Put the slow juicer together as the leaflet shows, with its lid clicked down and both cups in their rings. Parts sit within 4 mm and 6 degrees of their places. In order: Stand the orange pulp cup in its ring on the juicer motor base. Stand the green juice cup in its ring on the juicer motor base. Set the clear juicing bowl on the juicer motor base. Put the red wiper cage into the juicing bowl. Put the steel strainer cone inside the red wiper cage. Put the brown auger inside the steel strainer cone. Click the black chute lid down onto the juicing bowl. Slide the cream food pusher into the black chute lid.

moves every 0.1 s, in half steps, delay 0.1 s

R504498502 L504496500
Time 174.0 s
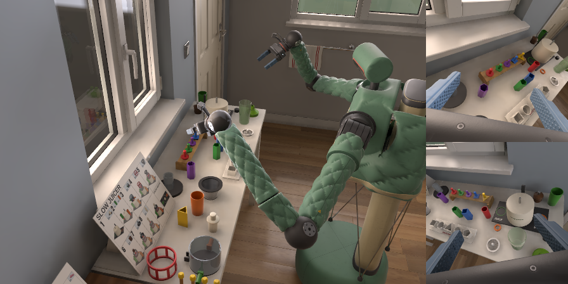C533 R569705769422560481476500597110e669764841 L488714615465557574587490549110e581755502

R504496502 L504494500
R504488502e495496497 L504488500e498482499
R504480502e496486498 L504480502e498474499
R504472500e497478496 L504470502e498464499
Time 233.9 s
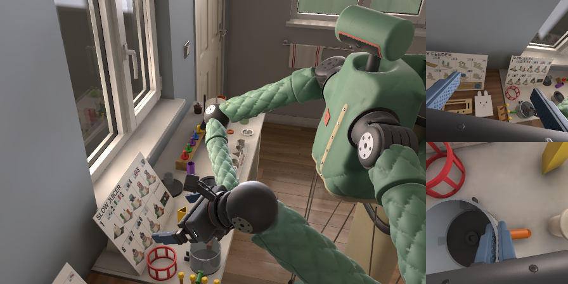C533 R493789523451587507514500599006e508715642 L479641403432557547551490585110e616682352

R501494503
R501480503
R502462501
R502446501
R502436501
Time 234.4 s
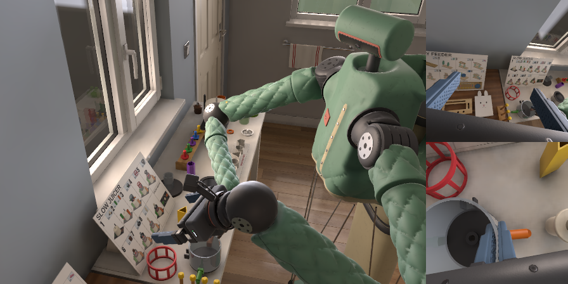C533 R493784523451587507513499599006e507714643 L479641403432557547551490585110e616682352

R502442501e486474498
R501458503e488480497
R502476501e493490497
hold
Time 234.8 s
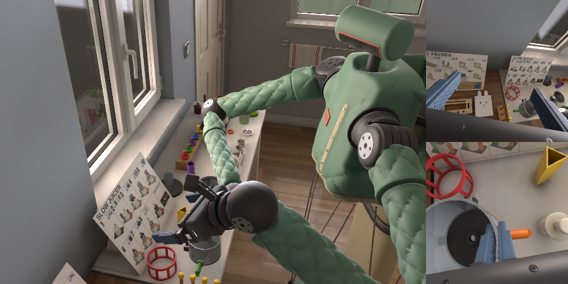C533 R493774523451587507513499599006e505709643 L479641403432557547551490585110e616682352

hold
hold
R498470513
R495440524
R493416539497500501500
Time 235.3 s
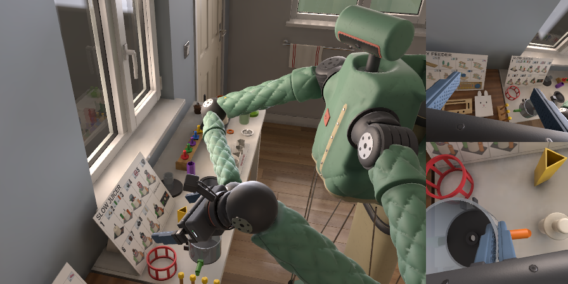C533 R493772524451587507514499599006e504708644 L479641403432557547551490585110e616682352

R495410553e496446549
R493410570e501440563
R495418580e512446572
R495426589e523450582
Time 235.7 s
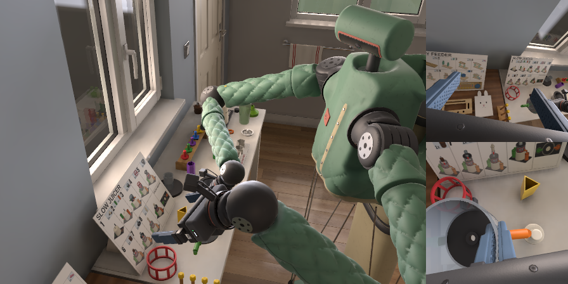C533 R491755534451587506513500599006e504697656 L479641403432557547551490585110e616682352

R496434596e533450589
R498444601e542452593
R501452605e552456596
R502458607e562458598
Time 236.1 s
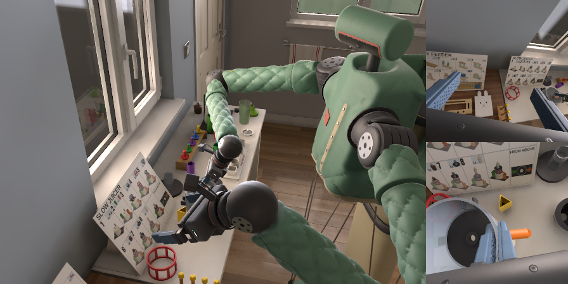C533 R489741554451587506513500599006e511686676 L479641403432557547551490585110e616682352

R502464607e569460597
R502468612e579460598
R504472613e587462595
R504476613e595464590
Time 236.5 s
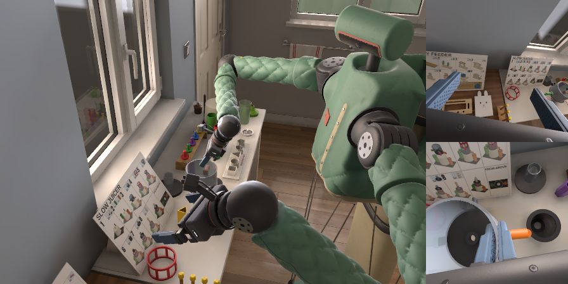C533 R489734577451587506513500599006e526677699 L479641403432556547551490585110e616683352

R504478613e599466581
R505482614e606464580
R505484614e609462572
R505486614
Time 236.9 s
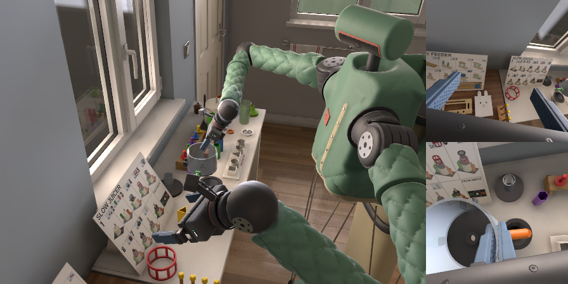C533 R490730601451587507513500599006e549669719 L479641403432556547551490585110e616683352

R507488614
R508492613
R507492614
R506494612
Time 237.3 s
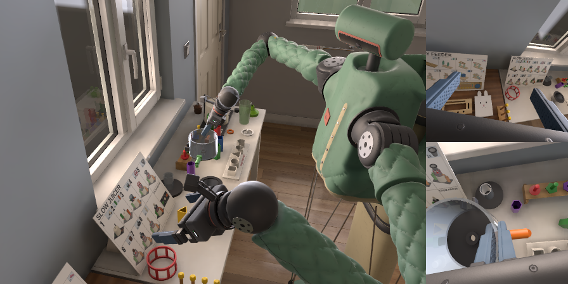C533 R490728625451587506513500599006e575662732 L479641403432556547551490585110e616683353

R507496614
R509496611
R509496615
R507498614
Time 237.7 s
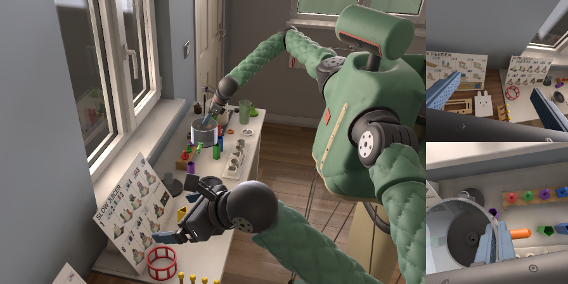C533 R491727649451587506513500599006e600655739 L479641403432557547551490585110e616683352

R509500611
R510502613500502500500e573482504
R510502613e566486501
R511502612e561490498
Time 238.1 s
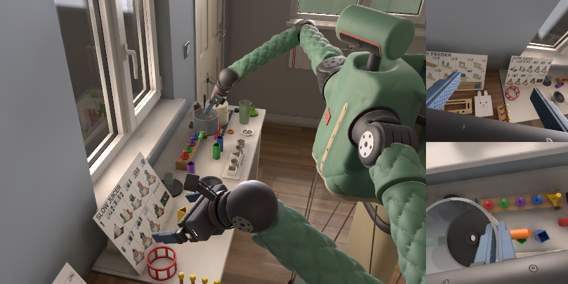C533 R492728673451587507514500599006e620650741 L479641403432557547551490585110e616682352

R510502613
R512504610
R512504610
R512504614
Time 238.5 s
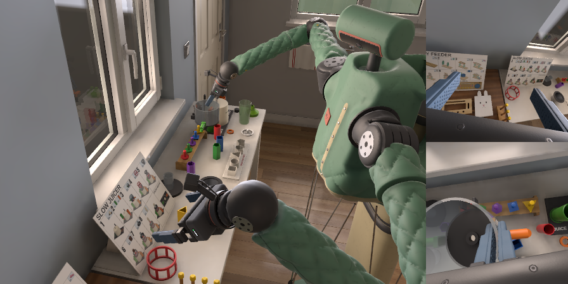C533 R494729697451587507514500599006e633646740 L479641404432557547551490585110e616682352

R513506608e524494496
R513506611e520500496
R513506613e517500497
R514508609
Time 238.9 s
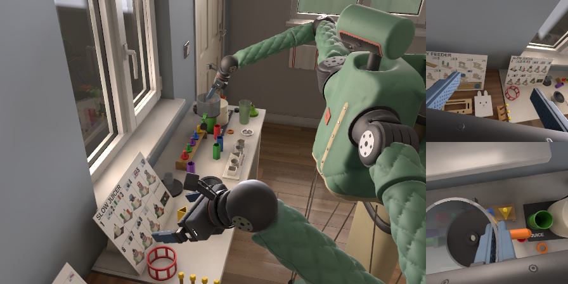C533 R496732722452587507514500599006e641644739 L479641404432557547551490585110e616682352

R515508607
R514508609
R515508607e497506501
R514508609e495512502
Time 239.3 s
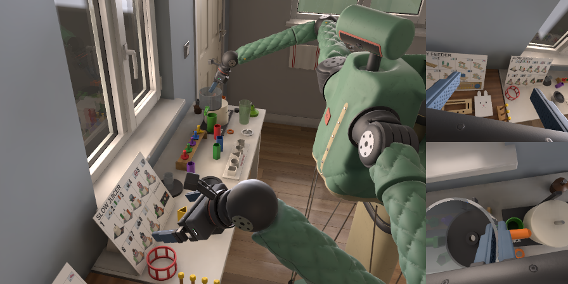C533 R498734746451587507514500599006e644643738 L479641404432557547551490585110e616682352

R515510607
R519510609
R521510605
R518506582
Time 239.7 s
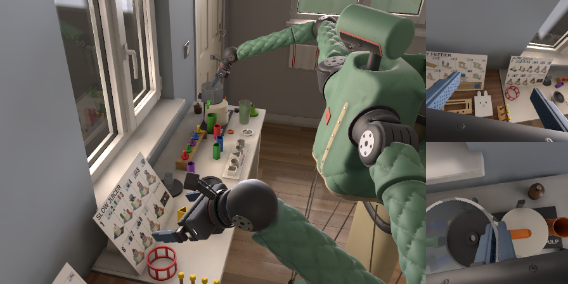C533 R501738770451587507514500599006e642644739 L479641404432557547551490585110e616682352

R514504562e485516504
R509498531e490514502
Re490504502
hold
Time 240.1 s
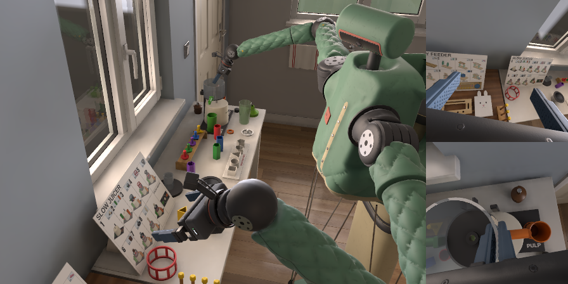C533 R503740784451587507514500599006e641646739 L479641404432557547551490585110e616682352

R502492496
hold
hold
hold
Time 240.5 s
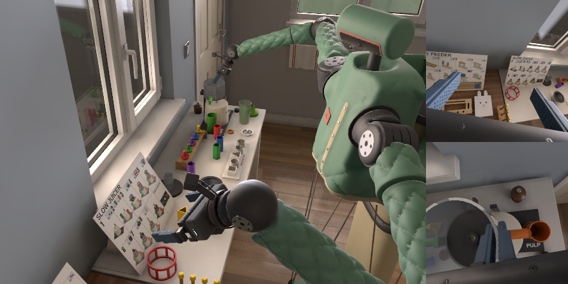C533 R503740784451587507514500599006e641646739 L479641404432557547551490585110e616682352

R503494495
R503492495
hold
hold
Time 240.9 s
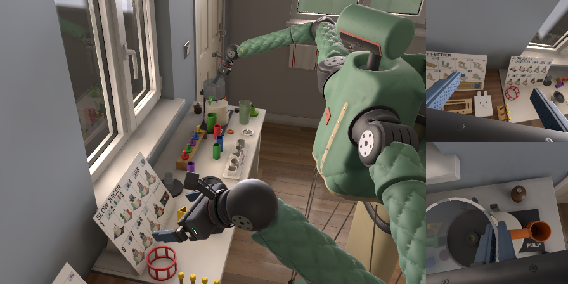C533 R503740784451587507514500599006e641646739 L479641404432557547551490585110e616682352

hold
R510484516497500501500
R517476535
R519478543
